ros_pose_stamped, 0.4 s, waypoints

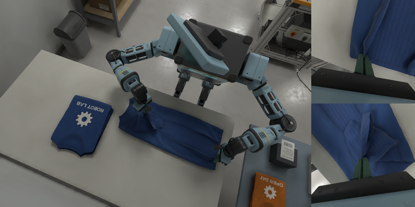R 432 -250 79, 8 20 -98, 92 -38 0, 3. L 551 254 42, 30 -17 -94, -95 0 -31, 3. Base. Camera 843 -62 1159, -41 -12 -91, -37 93 4
right_pose: {position: {x: 0.4323, y: -0.2496, z: 0.0786}, orientation: {x: -0.826, y: -0.553, z: -0.091, w: 0.060}}
right_gripper: {position: 0.0030}
left_pose: {position: {x: 0.5513, y: 0.2541, z: 0.0425}, orientation: {x: -0.688, y: 0.704, z: -0.170, w: 0.048}}
left_gripper: {position: 0.0031}
base: {forward: 0.0000, left: 0.0000, turn_left: 0.000}

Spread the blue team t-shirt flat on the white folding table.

right_pose: {position: {x: 0.3945, y: -0.2479, z: 0.0410}, orientation: {x: -0.848, y: -0.523, z: -0.073, w: 0.046}}
right_gripper: {position: 0.0008}
left_pose: {position: {x: 0.5401, y: 0.2544, z: 0.0304}, orientation: {x: -0.682, y: 0.702, z: -0.193, w: 0.068}}
left_gripper: {position: 0.0000}
base: {forward: 0.0001, left: 0.0000, turn_left: 0.000}
